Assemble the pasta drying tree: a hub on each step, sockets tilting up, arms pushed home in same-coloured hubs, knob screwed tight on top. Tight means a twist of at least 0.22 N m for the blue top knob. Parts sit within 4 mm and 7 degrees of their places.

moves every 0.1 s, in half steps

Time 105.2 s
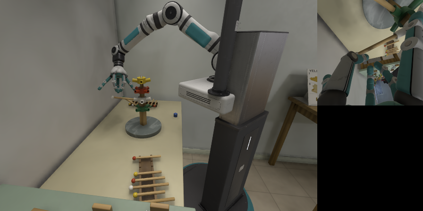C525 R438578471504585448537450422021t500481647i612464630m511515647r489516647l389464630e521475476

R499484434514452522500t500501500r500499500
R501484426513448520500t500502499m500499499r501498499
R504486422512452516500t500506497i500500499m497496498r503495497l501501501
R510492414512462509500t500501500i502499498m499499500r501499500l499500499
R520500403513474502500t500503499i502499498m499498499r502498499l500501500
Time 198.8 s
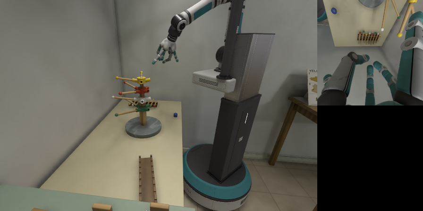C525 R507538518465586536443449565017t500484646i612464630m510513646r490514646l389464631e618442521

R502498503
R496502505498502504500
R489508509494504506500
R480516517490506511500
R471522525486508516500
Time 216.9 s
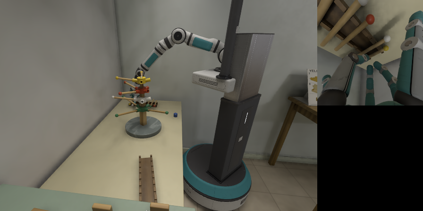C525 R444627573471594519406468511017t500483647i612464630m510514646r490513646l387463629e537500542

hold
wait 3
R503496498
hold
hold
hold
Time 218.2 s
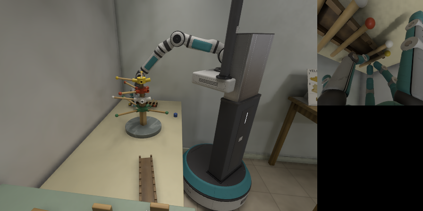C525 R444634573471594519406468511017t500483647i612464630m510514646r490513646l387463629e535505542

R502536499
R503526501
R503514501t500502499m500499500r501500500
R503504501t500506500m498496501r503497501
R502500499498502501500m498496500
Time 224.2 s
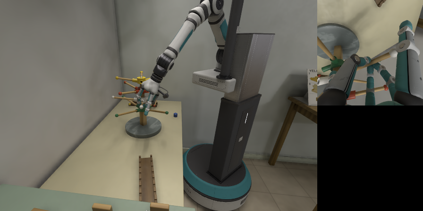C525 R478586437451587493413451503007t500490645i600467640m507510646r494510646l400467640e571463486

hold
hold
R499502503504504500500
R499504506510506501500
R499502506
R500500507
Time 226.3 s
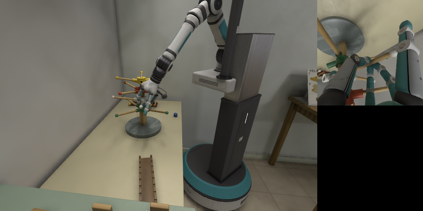C525 R477589445451587498413451503006t500489645i600467640m507510646r494510646l400467640e569463488

hold
R501500506
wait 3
R501500509
hold
hold
R501500506
R501500502
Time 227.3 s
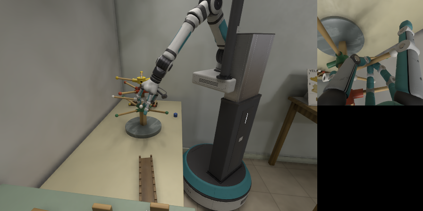C525 R477589445451587498413451503006t500489646i600467640m507510646r494509646l400467640e569463488

R502498499
R502498496
hold
R501498497
hold
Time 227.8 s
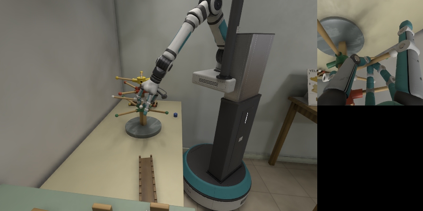C525 R477589444451587498413451504006t500489646i600467640m507509646r493509646l400467640e569464488

Rm489473479r510473479
Rt500522484m491479485r511481485
Rt500508496m497492496r503492496
R503498501498502501500t500499500m500501500r500501500
hold
R503498501500500500500t500500499m501501499r500500499
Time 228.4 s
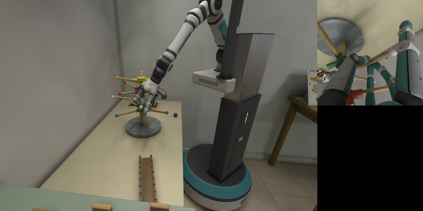C525 R477589444451587498413451505011t500486647i600467640m508511647r493511647l400467640e569463488

R500498500t500500499m501500499r499500499
Rt500499499m502501499r499501499
Rt500499499r499501499
Rr499501500
hold
Ri503499498m500500501l497499498
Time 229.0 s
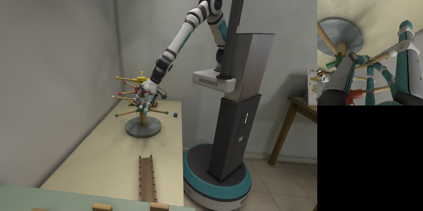C525 R477588444451587498413451504014t500485645i600467640m509512645r491512646l400467640e569464488

R501496502t500499501i507498495m500501501r499501501l493498495
R504490500t500498501i510497492l494498495
R510482496l495499496
R518470487i507498494l496499497
R523462481i504499497l495498496
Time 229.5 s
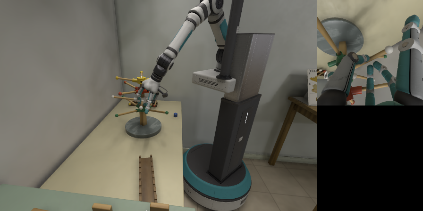C525 R478586443451587498413451504016t500483646i607465634m509513646r491513646l396466637e572462488

R529464487503498501500i504499496
R533470501506498501500i503499497l496499496
R541480524511496503500l496499496
R550488542515494505500
R556494557518494506500l498499498
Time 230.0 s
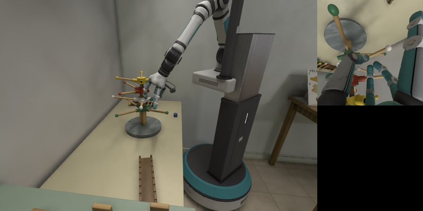C525 R488578445449586503414449498016t500483646i612464630m509513646r491513646l393465634e580456491

R560496566519494505500m501501500
R556504579518496503500
R546510589513500499500
R532520600509504495500
R521528609504508491500
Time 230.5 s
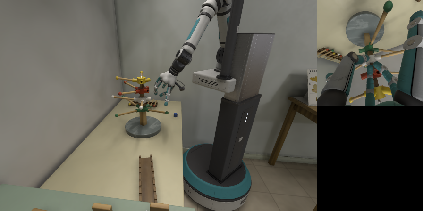C525 R501580467448584513415449489017t500483646i612464629m510514646r491513646l393465635e587450498

R510536616497512488500
R501540619494514487500
R495544621493514485500
R492546620492514484500
R491548618495514484500
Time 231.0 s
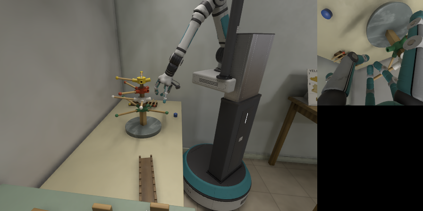C525 R502592499461591514408461502017t500483646i612464629m510514646r491513646l393465635e581451508

R488550618497512483500
R487552616498510485500
R484552615498508485500
R486552614499506484500
R485554613502504485500
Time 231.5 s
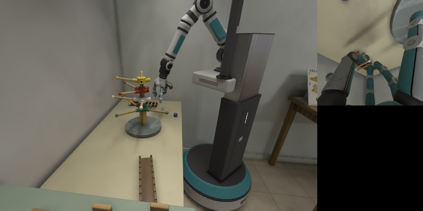C525 R498607530476596514404475511017t500483646i612464629m510514646r491513646l393465635e565459521

R482556612502502485500
R483556609502500485500
R485552601502500485500
R487546590503500486500
R490536575504500491500
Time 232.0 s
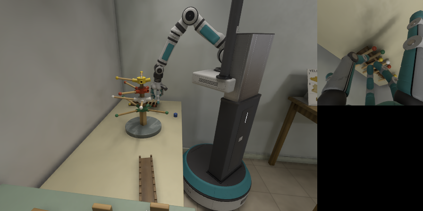C525 R494622558491598515401489512017t500483646i612464629m510514646r491513646l393465635e552473536

R493528556503500493500
R495518538501500494500
R498510523
R499502510
hold
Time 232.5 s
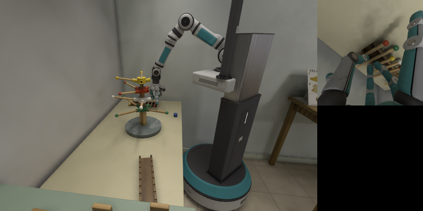C525 R492627568495599516401493512017t500483646i612464629m510514646r491513646l393465635e548479542

R502498499
hold
hold
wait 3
R503496498
hold
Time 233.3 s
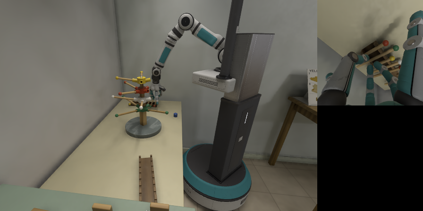C525 R492627567495599516401493512017t500483646i612464629m510514646r491513646l393465635e548479542

hold
hold
R502506499
R502514499
R502530499
R502540499
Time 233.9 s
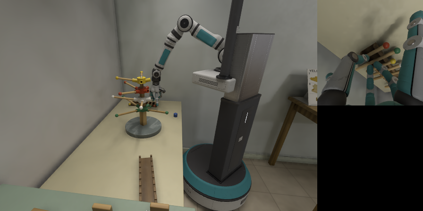C525 R492632567495599516401493512017t500483646i612464629m510514646r491513646l393465635e547481542

R502542499
R503536501
R503526501
R503516501t500501500m499499500r501499500l494498494
Rt500504500m498497500r503496500
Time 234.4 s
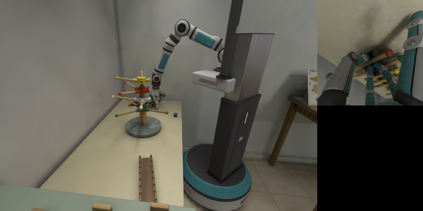C525 R492639567495599516401493512017t500483646i612464629m510514646r491513647l393465634e543488543

R502500499
Rt500504500m497496500r503496500
Rt500499500m497496500r500499500
Rt500499500m497496500
Rt500507496i499500501m497496497r504494496l496499496
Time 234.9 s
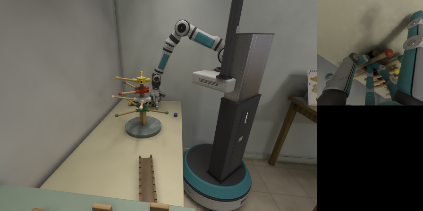C525 R492640567495599516401493512011t500485647i612464629m507510647r492510647l392465633e543488543

Rt500521487i495501504m491488489r512485488l499500499
Rt500531477i494502505m486480481r517477480l501501501
Rt500531475i494502505m484478479r517476478l504501503
R503490501t500530476i494502505l505501504
R503478501i494502505m485478480r516475478l504501503
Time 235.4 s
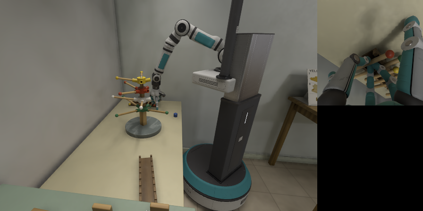C525 R492639567495599516401493512006t500489645i605466636m506509645r494509646l398467639e543488543

R503462498i494502504l502501501
R503450493500498500500i494502504l501501501
R505442478496494500500i494502504l502501501
R509442457490490504500i493502504r515475478l504501502
R514436435485484507500i493502504l502500501
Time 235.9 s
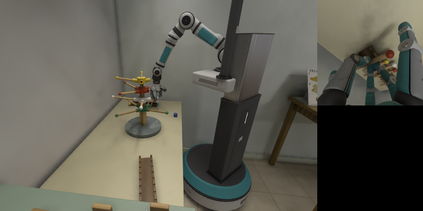C525 R493625561492599511401492507006t500489645i596469642m506509645r494509646l402468641e549478540

R516430420481480507500t500529477l504501502
R518426407480478510500i495502502l504501502
R517426398480476513500
R518430392480472513500i497501501l504501502
R519436390481472514500l504501502
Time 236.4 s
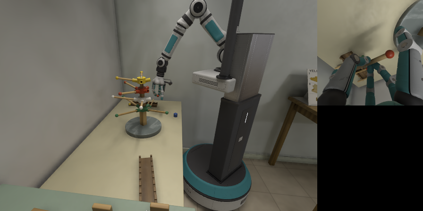C525 R497608537483598494402483489006t500489645i590471645m506509645r494509646l406469643e563461531

R519442387483472518500
R519446382484472519500
R518450381487472520500l502501501
R518452381488472522500
R518454381488472522500
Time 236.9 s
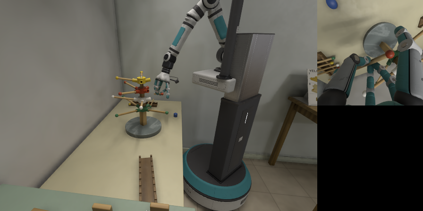C525 R501594506470592476412464468006t500489645i589471645m506509645r494509646l410471645e577452521

R518452381488474522500
R516450382489476523500
R515450383489478523500
R513448384488482522500
R511448388488484519500m486477480r514474478
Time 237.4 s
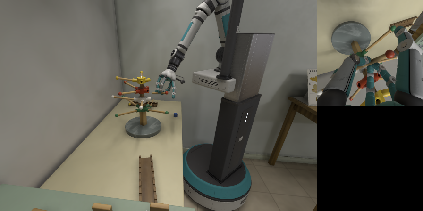C525 R505580471458581459431442456006t500489645i589471645m506509645r494509646l410471645e588447513

R510452398489486516500
R507458413488488515500
R506464433491492512500
R503474451494494509500
R495484473494494506500
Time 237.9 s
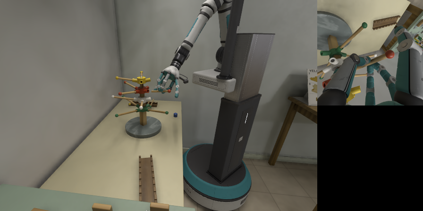C525 R506571451453573450442432455006t500489645i589471645m506509645r494509646l410471645e593446510

R486494492
R484500508
R487502513498500501500
R492500510
hold
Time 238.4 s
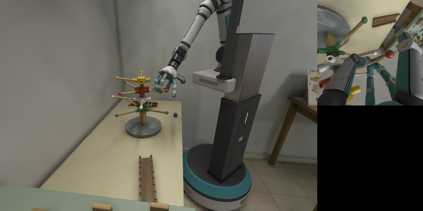C525 R502571452453572449443431456006t500489645i589471645m506509645r494509646l410471645e591446509

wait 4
R502498503
hold
hold
hold
R498500501504502502500
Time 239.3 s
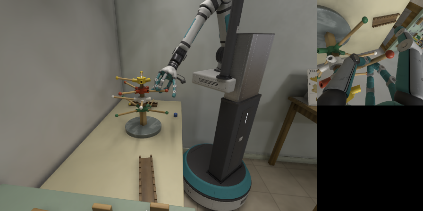C525 R502571452453572449443431456006t500489645i589471645m506509645r494509646l410471645e591446510

R497502502505504504500r513473478
R498502504504504502500
R499502506
R497500507
R495500508
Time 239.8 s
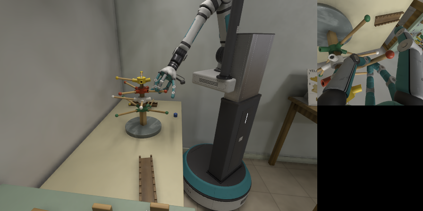C525 R501571453451572452443431455006t500489645i589471645m506509645r494509646l410471645e591447509

R495500508
R495500508
R494502509
R492502510
R493502507
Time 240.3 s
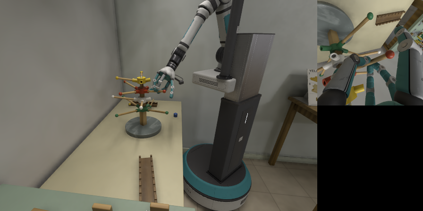C525 R499572455451572452443431455006t500489645i589471645m506509645r494509646l410471645e589447509

R494502506
hold
hold
hold
R495500508
R488502515t499529477m487477480
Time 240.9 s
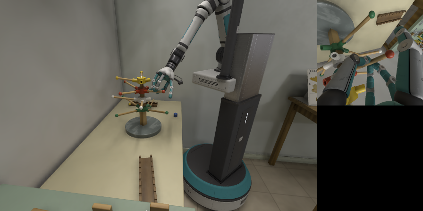C525 R498573456451572452443431455006t500489645i589471645m506509645r494509646l410471645e588447509

R484504517
R486504516
R490502511
hold
R498500504
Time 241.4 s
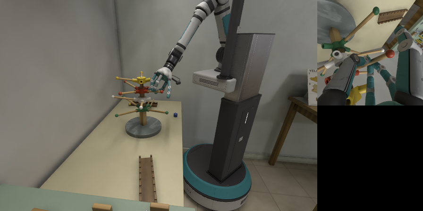C525 R495573458451572451443431455005t500488645i589471645m507509645r495509646l410471645e586448510

R501498502t499529477r511473479
R504498500
R508496497
hold
hold
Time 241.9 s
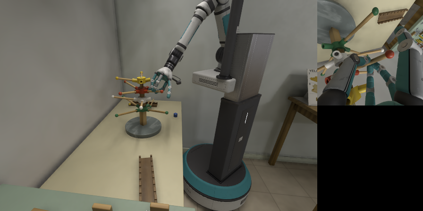C525 R496573458451572452443431455006t500488645i589471645m506509645r494509646l410471645e587448510

hold
Rt500516490m493487491r507485490
R504498500498502501500t500499500m500499500r500499500
Rm500501500r500501500
R503498501500500500500m500501500r500501500
R502498499t500501499m500501499r500500499
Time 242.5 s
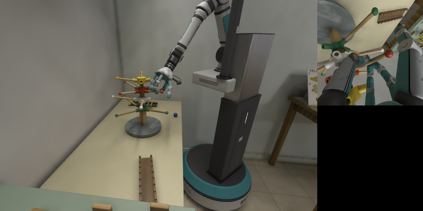C525 R496573457450572452443431456010t500486646i589471645m507511646r493511647l410471645e587448510

Rt500500499m501500499r500500499
Rt500499499m501501499r499501499
hold
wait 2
R507492503
R517484504
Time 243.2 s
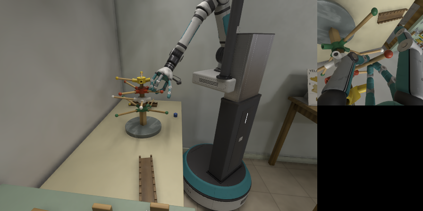C525 R496573457450572452443431456013t500485645i589471645m508512645r492512646l410471645e587448510

R529474505
R536468506t500498501i510497495m502502501r497503501l490497494
R533474512502500499500t500497501i513496492m502503501l485495491
R523486521502502496500i516495490m502503501l481494488
R508504540504506491500i515495489m502502501r499502500l486495490
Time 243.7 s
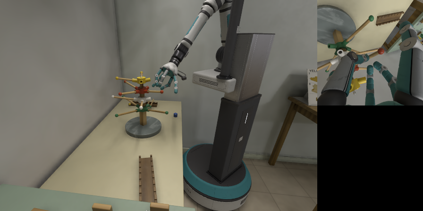C525 R504567460451573453442432456019t500482646i601467638m510514646r489514647l397467638e597444513

R497522560506508487500i511496492l491497492
R489534582508512486500l495498495
R484544597508516483500t500501500i504499497m500499500r501499500
R484550607511520479500t500502499i501500499m499499499r501498499
R482556612511522479500t500508496i499501501m496494496r504494496l503501503
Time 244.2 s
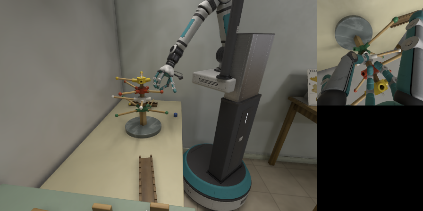C525 R501577482457583464427445459019t500483646i612463630m511514646r490514646l388463630e591446516

R481560613511522479500t500501500i500500499m499500500r500499500l499500499
R481562613511524479500t500505498i500500499m497496498r503496498l502501502
R482562612511524479500t500509495i498500501m495493496r506492496l506502505
R484562611511526479500t500497502i504499496m501502502r499502502l498500499
R481564610511526479500t500498501i505498496m501501501r499501501l498499498
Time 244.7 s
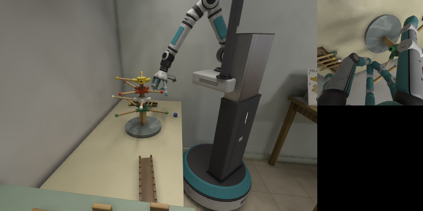C525 R496594513468593479411464473004t500491642i606465635m507508643r493508643l392465633e575453523

R480566609512526481500t500492505i505499496m503505504r497506503l496499496
R480566609513526483500i504499496
R480564609514526484500i503499497
R479564607517528485500l498499498
R478562605518528484500l498499498
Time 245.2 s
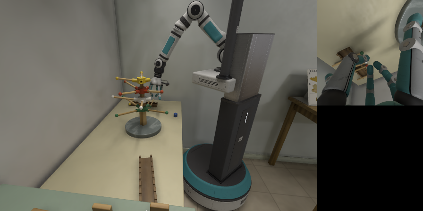C525 R490612543481598496402481493016t500484647i610464632m510513647r491513646l392465633e558466534

R478558598519524486500
R480552590520520487500i503499497
R481542573517518489500
R484530554515514493500
R492520536511510495500
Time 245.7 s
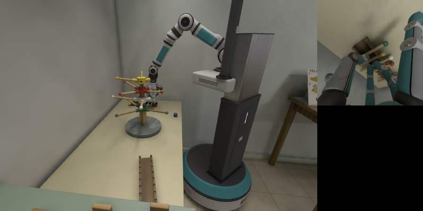C525 R485625565493599513401492509017t500483647i611464630m510513647r491514646l392465633e547480541

R497512521508506497500
R499504510
hold
hold
hold
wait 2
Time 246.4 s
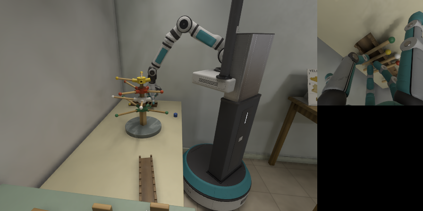C525 R484627569495599516401493512017t500483647i612464630m510513647r491514646l392465633e546483542

R502496496
hold
hold
hold
R502506499
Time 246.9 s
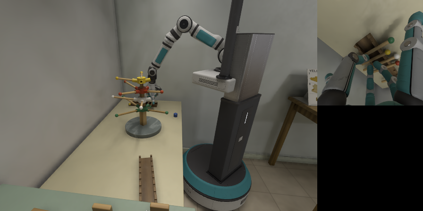C525 R484627568495599516401493512017t500483647i612464630m510513647r491514646l392465633e546483541

R502516499
R502530499
R500538500
R502542499
R502536499
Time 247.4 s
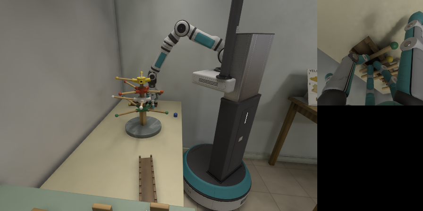C525 R484636568495599516401493512017t500483647i612464630m510513647r491514646l392465633e542489542

R502526499
R502516499t500502500i501500499m498498500r500499501l495499496
Rt500505500m496496500r502496501
R503500501t500505500m497496500r503496500
Rt500506500i502499498m497495500r504495500l498499498
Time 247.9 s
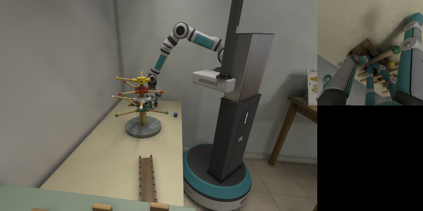C525 R484640568495599516401493512011t500487647i610464631m508511648r492511648l388464630e541492543

Rt500502499m499498499r501498499
Rt500514491i501499499m492489492r508489492l501500501
Rt500525481i497501502m486480483r514480484l504501504
Rt500533473i494502505m482474476r518475477l507502506
Rt500531474i494502505m483475477l507502506
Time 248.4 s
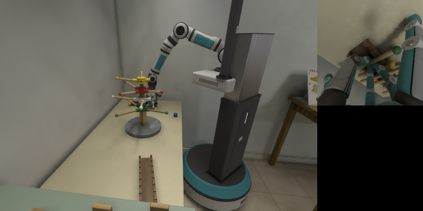C525 R484640568495599516401493512006t500489646i608465634m506510646r494510646l392465633e541492543

R502496499i494502505l506502505
R502488499i494502505l506502505
R502478499i494502504l506502505
R504460500500498500500t500530476i494502504m484474477r516475478l505502504
R506444499502494499500
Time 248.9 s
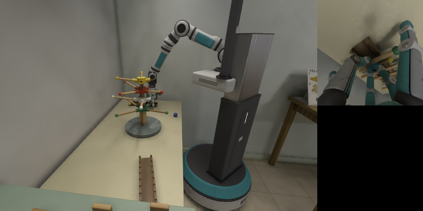C525 R484636568495599516401493511006t500489646i600468640m506510646r494510646l399467639e542489542

R512434493505480497500i495502503
R516432488510466496500
R522428482513452494500i495502503
R526426477514444492500
R528432473513442490500
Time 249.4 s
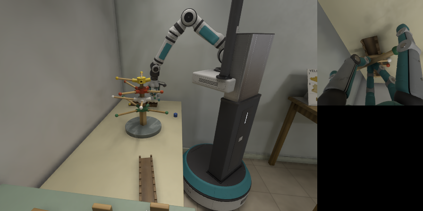C525 R489615564492597524404499471006t500489646i593470643m506510646r494510646l401468640e551473537

R529440470513440490500
R530450465514436489500
R534460456514432489500
R538470448514428489500
R540476443514426489500
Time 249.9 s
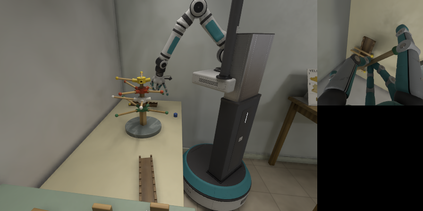C525 R497605553484594529440514421006t500489646i593470644m506510646r494510646l401468640e562461528

R540484440514424489500
R540490435514424489500
R539492434516424488500
R534492430518424487500i499500500m485473477r515475478
R526494428521424485500
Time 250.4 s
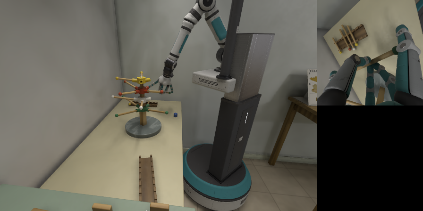C525 R506602535474592529508532406006t500489646i592470644m506510646r494510646l401468640e571455520

R519494425521426485500
R508492422522430482500i497501501
R498490421522434482500
R493492427518442484500
R490492438515452486500
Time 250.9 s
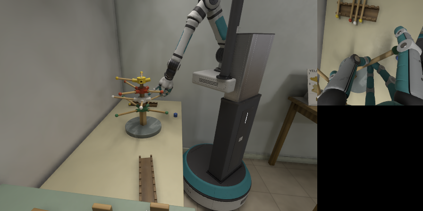C525 R506600514471591530564542436006t500489646i589471645m506510646r494510646l401468640e573454510

R486496447512466488500
R481500453506478491500
R483504466502488496500
R488504481
R493500493
